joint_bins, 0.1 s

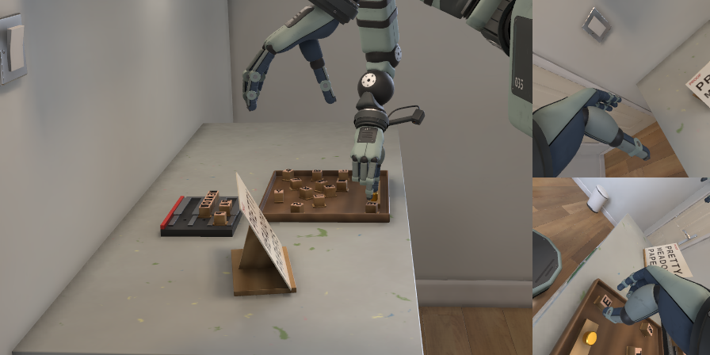R joints 124 18 -39 131 -59 -5 -105, 320 -263 54, 1 1 -100, 40 92 1, 23, tips 12 14 105, 13 64 105, 5 36 62, -8 34 55. L joints 157 33 38 108 50 -13 -21, 521 213 328, 0 0 -100, -100 0 0, 81, tips 13 10 103, 18 -89 104, 3 -89 105, -11 -90 102. Torso joints 725. Base. Camera 642 1304 540, -8 -96 -28, -100 9 -4

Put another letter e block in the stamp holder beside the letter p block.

124 130 130 126 128 130 126 62 128 131 128 128 125 128 128 128 128 128 128 128 128 128 128 128 128 128 128 255 128 128 128 128 128 128 128 128 128 128 128 128 128 128 128 128
